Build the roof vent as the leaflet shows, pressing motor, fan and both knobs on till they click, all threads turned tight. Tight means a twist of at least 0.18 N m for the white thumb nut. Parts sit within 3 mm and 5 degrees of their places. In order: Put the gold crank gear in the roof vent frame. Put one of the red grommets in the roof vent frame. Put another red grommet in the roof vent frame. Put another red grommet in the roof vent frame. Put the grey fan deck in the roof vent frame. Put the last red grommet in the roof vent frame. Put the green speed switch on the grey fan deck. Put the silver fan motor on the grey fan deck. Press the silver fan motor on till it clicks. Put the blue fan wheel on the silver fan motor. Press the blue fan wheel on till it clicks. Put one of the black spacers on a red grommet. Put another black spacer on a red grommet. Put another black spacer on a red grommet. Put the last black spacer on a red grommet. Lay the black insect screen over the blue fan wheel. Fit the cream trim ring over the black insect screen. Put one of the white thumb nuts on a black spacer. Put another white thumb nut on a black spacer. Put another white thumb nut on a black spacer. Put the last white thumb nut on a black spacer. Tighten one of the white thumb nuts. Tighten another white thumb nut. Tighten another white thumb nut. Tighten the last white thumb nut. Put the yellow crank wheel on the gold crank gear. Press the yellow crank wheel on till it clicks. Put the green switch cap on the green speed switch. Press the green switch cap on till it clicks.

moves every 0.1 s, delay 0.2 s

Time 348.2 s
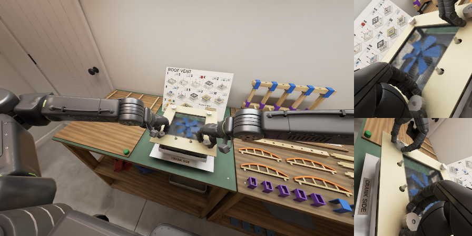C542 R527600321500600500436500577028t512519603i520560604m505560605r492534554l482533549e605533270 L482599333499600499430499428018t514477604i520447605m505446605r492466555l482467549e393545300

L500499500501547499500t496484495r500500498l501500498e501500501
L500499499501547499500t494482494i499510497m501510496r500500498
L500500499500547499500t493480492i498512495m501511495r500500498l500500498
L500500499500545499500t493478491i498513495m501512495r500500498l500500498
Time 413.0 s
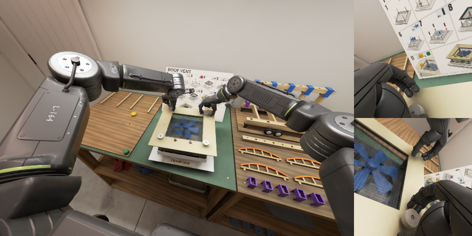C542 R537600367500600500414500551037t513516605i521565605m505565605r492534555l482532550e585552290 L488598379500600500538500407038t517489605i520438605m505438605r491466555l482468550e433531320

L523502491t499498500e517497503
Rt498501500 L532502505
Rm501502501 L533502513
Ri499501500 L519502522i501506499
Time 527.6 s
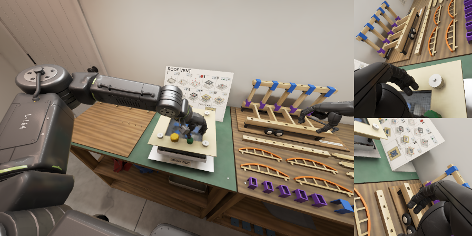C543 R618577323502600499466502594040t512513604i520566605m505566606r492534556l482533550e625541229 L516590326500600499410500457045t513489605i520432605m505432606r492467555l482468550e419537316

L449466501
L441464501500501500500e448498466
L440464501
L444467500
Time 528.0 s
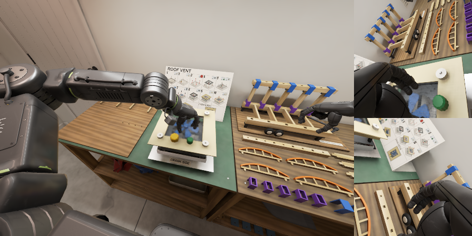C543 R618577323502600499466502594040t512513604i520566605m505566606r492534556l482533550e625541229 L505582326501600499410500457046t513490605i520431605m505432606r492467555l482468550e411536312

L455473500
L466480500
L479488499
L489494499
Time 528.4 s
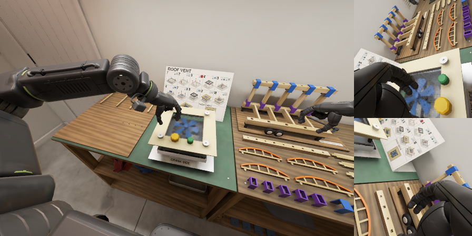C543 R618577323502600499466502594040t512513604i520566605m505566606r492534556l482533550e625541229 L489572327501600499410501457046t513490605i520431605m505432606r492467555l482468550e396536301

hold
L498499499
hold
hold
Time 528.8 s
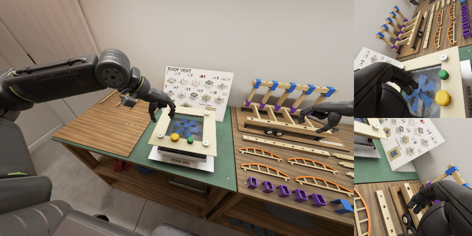C543 R618577323502600499466502594040t512513604i520566605m505566606r492534556l482533550e625541229 L486570327500600499409500458046t513490605i520431605m505432606r492467555l482468550e393537298

hold
hold
hold
hold
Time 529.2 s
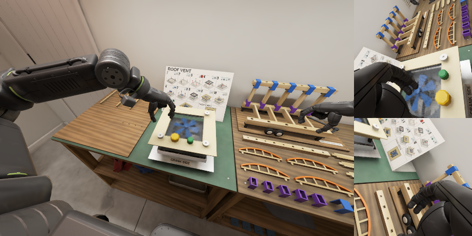C543 R618577323502600499466502594040t512513604i520566605m505566606r492534556l482533550e625541229 L485570327500600499409500458046t513490605i520431605m505432606r492467555l482468550e393537298

hold
hold
hold
hold
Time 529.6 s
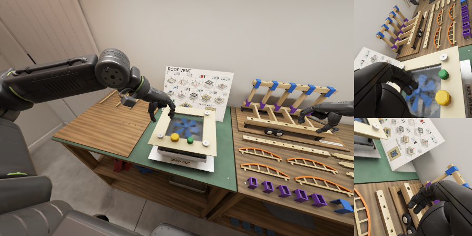C543 R618577323502600499466502594040t512513604i520566605m505566606r492534556l482533550e625541229 L485570327500600499409500458046t513490605i520431605m505432606r492467555l482468550e393537298

done
